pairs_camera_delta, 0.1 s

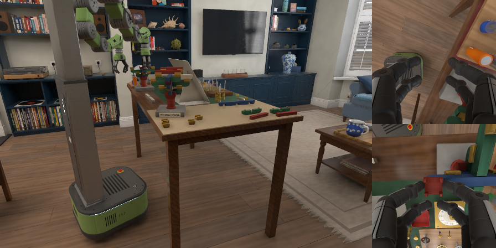R -315 -447 1750, 1 94 33, -33 -31 89, 27, tips 18 -22 146, 18 21 146, -18 12 143, -18 -12 143. L -554 -448 1878, 1 94 33, 78 -21 59, 44, tips 18 30 146, 18 -30 147, -18 -30 146, -18 30 146. Base. Camera 1158, -1 -94 -33

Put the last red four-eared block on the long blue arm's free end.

R: position x=+0 y=+0 z=+0 grip=+2 thumb thumb_x=+0 thumb_y=-2 thumb_z=+0 index index_x=+0 index_y=+1 index_z=+0 middle middle_x=+0 middle_y=+3 middle_z=+0 ring ring_x=+0 ring_y=-3 ring_z=+0 | L: position x=+0 y=+0 z=+0 grip=+1 thumb thumb_x=+0 thumb_y=+1 thumb_z=+1 index index_x=+0 index_y=+0 index_z=+0 middle middle_x=+0 middle_y=+0 middle_z=+0 ring ring_x=+0 ring_y=+0 ring_z=+0 | base forward=+0 left=+0 turn_left=+0.0
